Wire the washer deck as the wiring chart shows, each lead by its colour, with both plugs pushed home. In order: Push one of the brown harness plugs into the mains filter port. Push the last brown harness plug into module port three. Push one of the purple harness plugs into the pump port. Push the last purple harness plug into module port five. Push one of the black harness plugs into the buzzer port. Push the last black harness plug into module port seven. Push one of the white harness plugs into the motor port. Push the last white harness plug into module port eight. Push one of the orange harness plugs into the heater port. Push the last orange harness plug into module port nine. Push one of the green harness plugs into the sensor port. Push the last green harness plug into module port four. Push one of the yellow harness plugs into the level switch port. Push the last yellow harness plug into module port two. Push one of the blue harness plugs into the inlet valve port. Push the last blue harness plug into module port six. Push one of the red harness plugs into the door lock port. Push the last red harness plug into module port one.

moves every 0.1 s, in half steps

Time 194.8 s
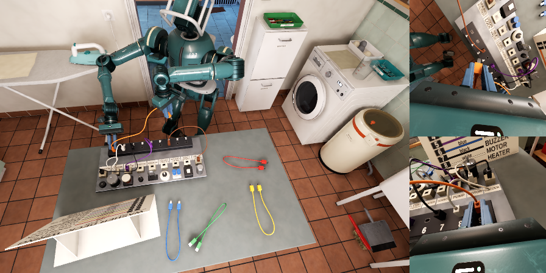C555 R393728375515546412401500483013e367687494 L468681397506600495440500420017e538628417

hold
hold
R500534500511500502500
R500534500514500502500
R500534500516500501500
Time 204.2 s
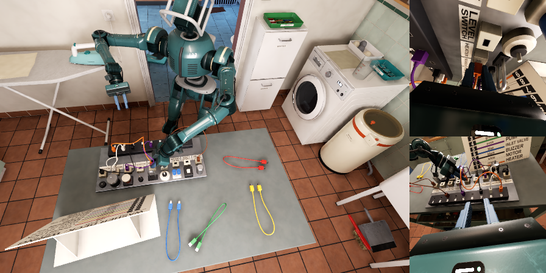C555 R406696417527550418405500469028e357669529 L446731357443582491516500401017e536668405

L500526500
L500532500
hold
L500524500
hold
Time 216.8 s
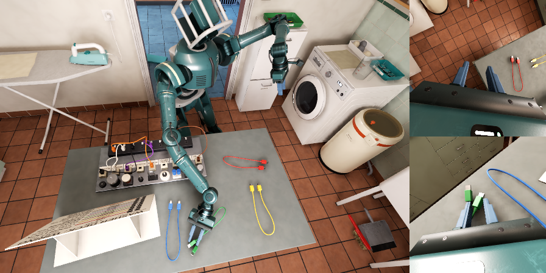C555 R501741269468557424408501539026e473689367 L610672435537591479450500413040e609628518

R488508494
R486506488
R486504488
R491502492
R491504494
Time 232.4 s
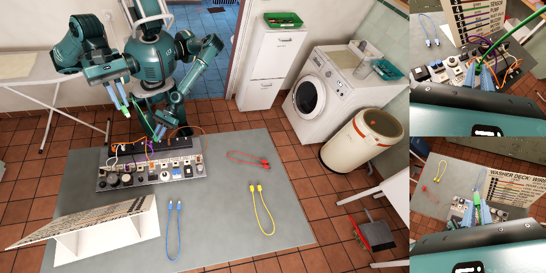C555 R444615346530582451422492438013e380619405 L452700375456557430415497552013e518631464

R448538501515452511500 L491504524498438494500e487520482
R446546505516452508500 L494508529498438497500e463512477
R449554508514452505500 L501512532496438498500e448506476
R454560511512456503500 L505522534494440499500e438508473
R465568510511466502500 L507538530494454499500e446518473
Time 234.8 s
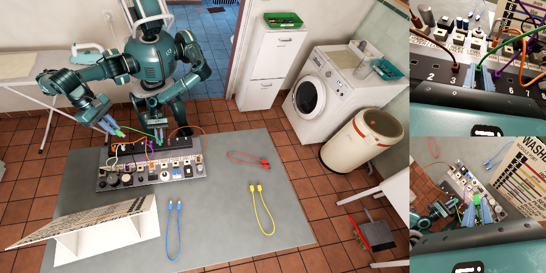C555 R428651349542590485466500406013e357642399 L452728387514554417401500484013e506657449

L503514498
hold
hold
L502514499
R500500497 L503522500
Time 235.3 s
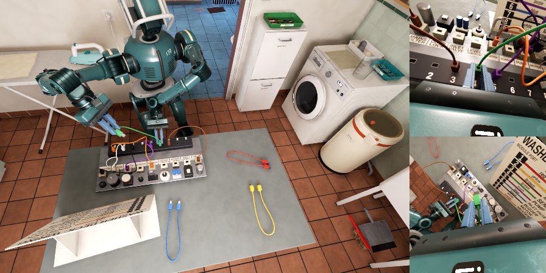C555 R428651349542590485466500406013e357642399 L452729387514553417401500484013e505658449

L503528500
L503532500
hold
hold
hold
L503518500
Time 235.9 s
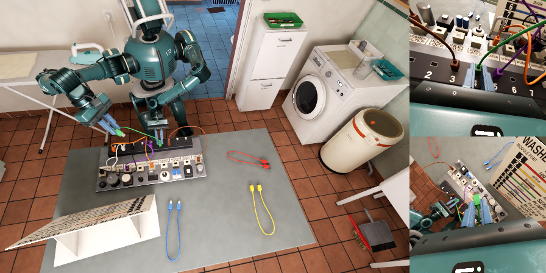C555 R428651349542590485466500406013e357642399 L452730387514552416401500484013e505659449

L501512502
L501504502
L501498502
hold
L501496502
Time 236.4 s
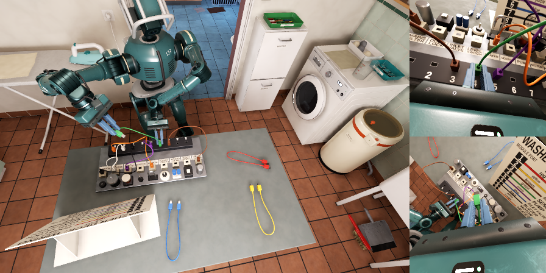C555 R428651349542590485466500406013e357642399 L452730386514554417401500484013e505659449

hold
hold
L501496502500500500515
hold
hold
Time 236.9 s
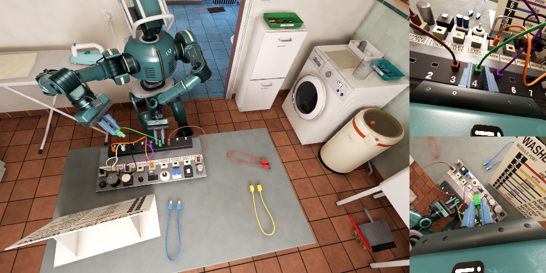C555 R428651349542590485466500406013e357642399 L453730387514554417401500484027e506658449

hold
L499498506
L498488514
R500502500500498500500 L497474527
R500504500500496503500 L496460542500498500500e506466508
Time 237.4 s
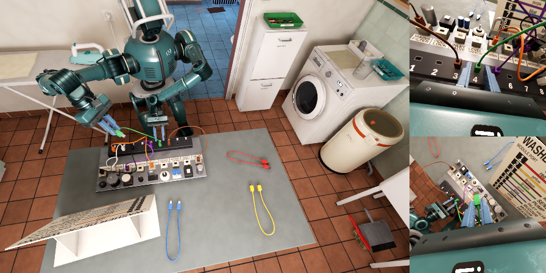C555 R428651349542590485467500406013e357642399 L452726391514554417401500484028e507656450

R500512503499486508500 L510446545502496499500e515456514
R499526508496472515500 L533432538503492500500e535446524
R500542510492458523500 L557422530504488502500e552440537
R497552510488446528500 L571416525506486501500e559438546
R497556510488442528500 L578418522506484501500e559440553
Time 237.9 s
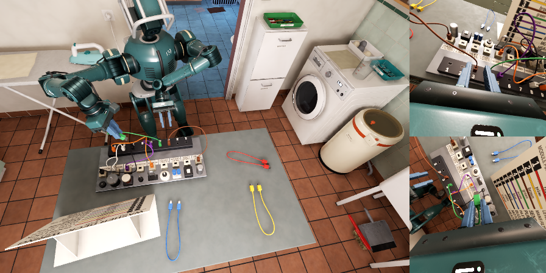C555 R427661351528596491503490401013e359643397 L465706400521557421403500475028e517642458

R497558510488442528500 L580424521506482501500e557450555
R497562512486442528500 L582430517506480501500e553460555
R497560512484442529500 L583438516503478500500e547466555
R495558511484442529500 L585446517503478500500
R497556510485442526500 L587452518504478499500
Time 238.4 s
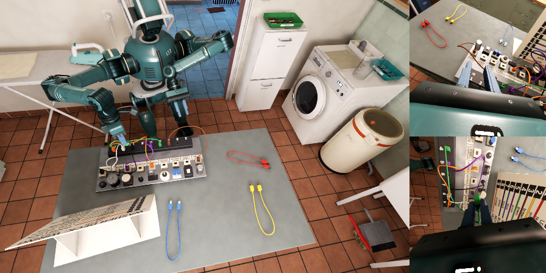C555 R426677354507599487557486419013e361646395 L487689405535560428410501457028e531631473

R499554508482442526500 L589456519503476500500
R502550509480442527500 L590460521504476502500
R503544508479442525500e496504501 L589466524504478502500e538488559
R508538507477442522500e490504503 L592466527504478502500e535490561
R509532506474442519500e485508503 L591466533505478504500e537496564
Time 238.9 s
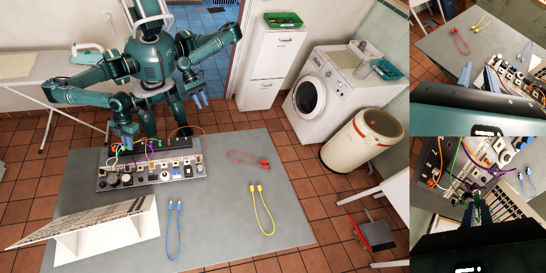C555 R427688355496595470591491459013e360648395 L509680411546563438419501441028e543628489

R511528505473442517500e484510505 L594466537506480505500e538502569
R514522505472444513500 L594468540508480507500e538506572
R516518505472446508500 L591470543506482508500e534510570
R516530505475456506500 L574474537505486506500e525510558
R511552505482470503500 L551482525502490503500
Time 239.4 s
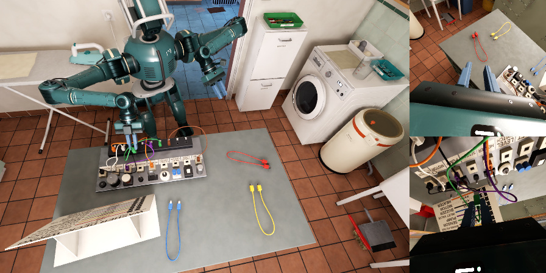C555 R432697357507583445599499511013e354652397 L534671422552569450431500428028e552630507

R504574502493484500500 L525492511501494502500
R502584499
R499582496 L500498500
R499570488
R496550481 L500500500
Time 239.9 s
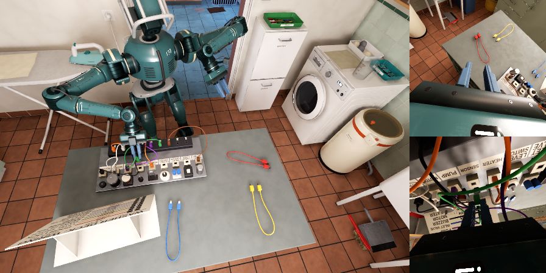C555 R432717355509582444599500516013e353660396 L536670422552570451432500427028e553630509

R496526478
R497510482
R497502492498500501500
R499500498
hold
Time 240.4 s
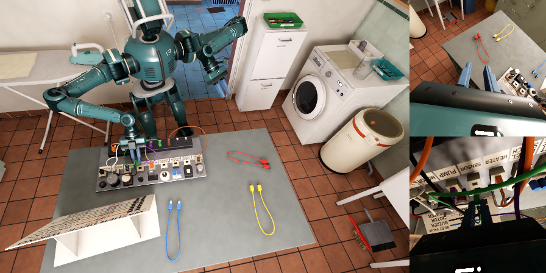C555 R431719352509582443599500516013e353661395 L536670422552570451432500427028e553630509

hold
hold
hold
R503500500
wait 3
R499514498
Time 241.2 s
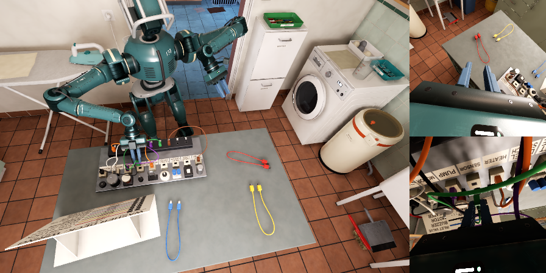C555 R431719352509582443599500515013e354661395 L536670422552570451432500427028e553630509

R498528497
R499530496
R500524497
R499520498
R499518498
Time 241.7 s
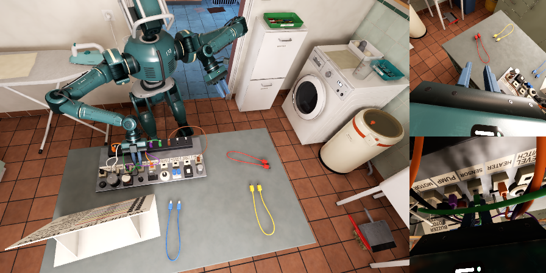C555 R431725351509582443599500516013e354663394 L536670422552570451432500427028e553630509

R500516500
R500520500
Re502498499
hold
R499520498
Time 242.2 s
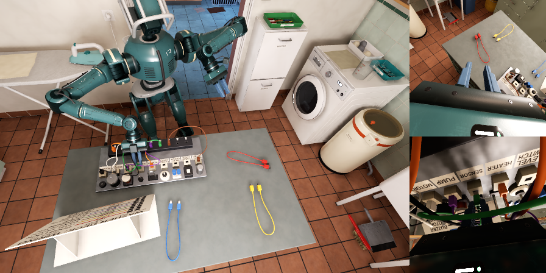C555 R431726352509581442599500516013e355663394 L536670423552570451432500427028e553631509

hold
hold
R499512498
R499500498
R499494498
R498494501
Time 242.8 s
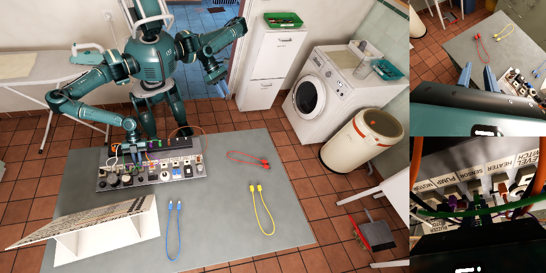C555 R431726351509582443599500516013e354663394 L536670422552570451432500427028e553631509

R499498506
R500504503
R500510500
R500514500
R500512500
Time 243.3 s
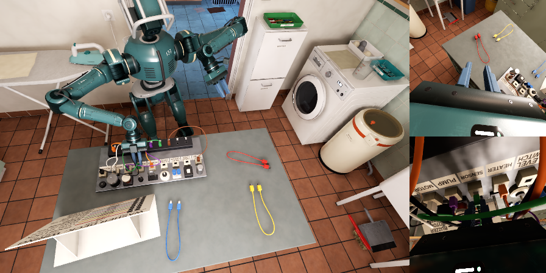C555 R431726352509582443599500516013e354663394 L536670422552570451432500427028e553631509

hold
hold
R500516500
R500524500
R498528501
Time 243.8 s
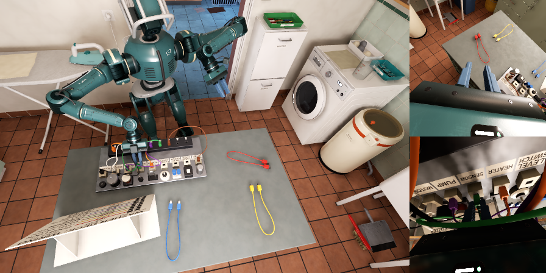C555 R431728352509581442599500516013e355664394 L536670423552570451432500427028e553631509

R498534501
hold
R497524500
hold
hold
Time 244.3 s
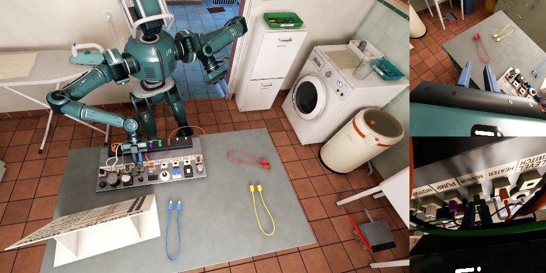C555 R431729352509580441599500516013e355664394 L536670423552570451432499427028e553631509

R499518498
R499510498
R500504500506500501500
R498498501
R498496501
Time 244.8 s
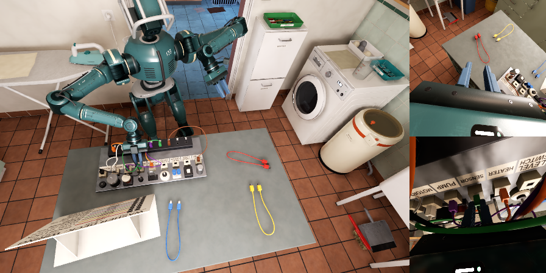C555 R431729352509582443599500516013e355664394 L536670422552570451432500427028e553631509

hold
hold
R498496501500500500513
hold
hold
hold
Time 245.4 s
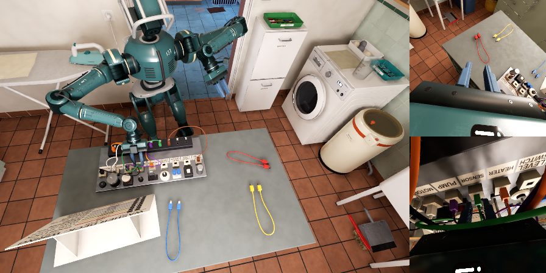C555 R431728352509582443599500516026e354664394 L536670422552570451432500427028e553631509

R501494502
R500482507
R498462511
R497436512
R497416510e490470510
